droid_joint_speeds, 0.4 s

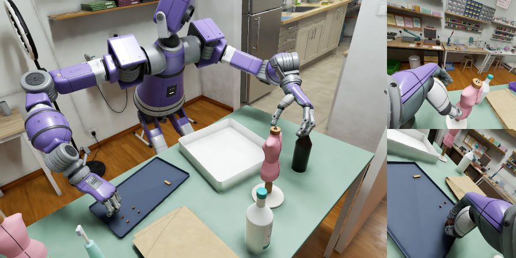R joints 80 95 -78 99 123 -33 -55, 409 -442 45, 0 0 -100, 81 58 0, 18, tips 15 30 124, 21 62 126, 4 63 126, -12 56 122. L joints 88 38 -41 98 57 -65 67, 639 90 249, 11 -67 -73, -99 -17 1, 68, tips 15 -5 124, 21 -88 126, 4 -88 125, -13 -89 122. Torso joints 373. Base. Camera 1019 -438 661, -73 40 -55, 53 84 -9

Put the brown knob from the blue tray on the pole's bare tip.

[0.04, 0.08, 0.11, 0.07, -0.06, -0.12, 0.12, 0.97, 0.000, 0.000, 0.000, 0.000, 0.000, 0.000, 0.000, 0.000, 0.000, 0.000, 0.000, 0.000, 0.00, 0.00, 0.00, 0.00, 0.00, 0.00, 0.00, 0.28, 0.000, 0.000, 0.000, 0.000, 0.000, 0.000, 0.000, 0.000, 0.000, 0.000, 0.000, 0.000, 0.000, 0.000, 0.000, 0.000]
